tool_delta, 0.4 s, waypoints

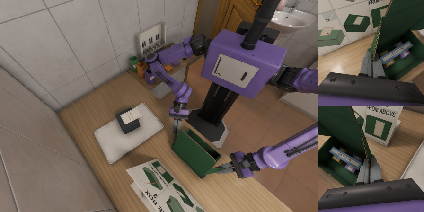R 77 699 311, -13 70 -71, -99 -4 15, 6. L 259 699 118, -72 69 -10, -10 4 99, 6. Base. Camera 844, -1 83 56, 100 2 0

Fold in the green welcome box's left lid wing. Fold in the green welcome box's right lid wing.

R499477503471505527494 L498522503529505473494 B500500500
